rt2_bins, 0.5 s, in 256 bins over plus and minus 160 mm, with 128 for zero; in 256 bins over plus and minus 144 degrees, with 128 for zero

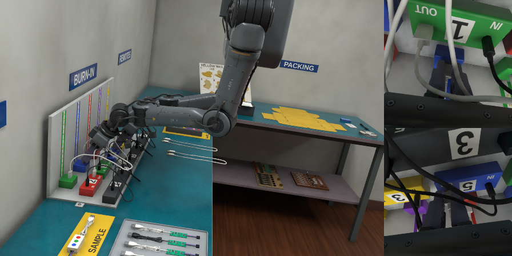R 449 -71 55, 52 0 -86, 0 100 0, 15. L 519 95 52, 51 0 -86, 0 100 0, 15. Base. Camera 148 1317 605, 1 -95 -30, -99 -5 14

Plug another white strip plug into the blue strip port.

0 128 128 125 128 128 128 255 128 128 125 128 128 128 255 128 128 128
